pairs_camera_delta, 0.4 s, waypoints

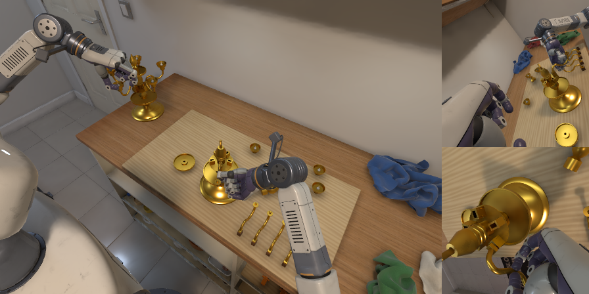R -13 91 698, -97 1 23, 21 44 87, 0, tips 17 37 106, 20 54 108, 7 45 62, -10 43 56, -22 42 51. L -279 -173 715, 30 68 67, -94 10 33, 25, tips 17 -19 106, 17 -74 107, 6 -44 74, -10 -40 66, -21 -39 60. Base. Camera 1603, -1 -67 -74

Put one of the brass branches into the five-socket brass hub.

R: position x=+0 y=-2 z=-2 rotation rx=-2.0 ry=-0.4 rz=+0.4 grip=+1 thumb thumb_x=+1 thumb_y=+7 thumb_z=-3 index index_x=+1 index_y=-8 index_z=-6 ring ring_x=+0 ring_y=+0 ring_z=+0 little little_x=+0 little_y=+0 little_z=+0 | L: position x=+0 y=+0 z=+0 grip=-1 thumb thumb_x=+0 thumb_y=+0 thumb_z=+0 index index_x=+0 index_y=+0 index_z=+0 middle middle_x=+0 middle_y=+0 middle_z=-1 ring ring_x=+0 ring_y=+0 ring_z=-1 little little_x=+1 little_y=+0 little_z=-1 | base forward=+0 left=+0 turn_left=+0.0
